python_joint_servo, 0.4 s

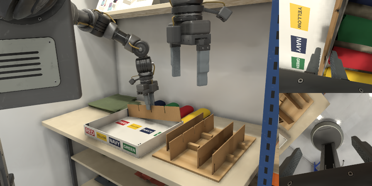R joints 135 1 -126 126 -38 19 -151, 382 -62 1151, 0 0 -100, 0 -100 0, 110. L joints 82 61 -116 83 -51 5 52, 487 503 892, 7 -12 -99, 88 48 0, 22. Torso joints 857. Base. Camera 114 -545 1259, 28 92 -26, 95 -31 -6
right.servo_j([2.355, 0.017, -2.205, 2.204, -0.656, 0.332, -2.630])
right.gripper.move(0.110)
left.servo_j([1.437, 1.067, -2.020, 1.453, -0.894, 0.081, 0.907])
left.gripper.move(0.022)
torso.move(0.857)
base.move(0.000, 0.000, 0.000)

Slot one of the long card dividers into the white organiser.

left.servo_j([1.440, 1.066, -2.019, 1.452, -0.898, 0.083, 0.907])
left.gripper.move(0.000)
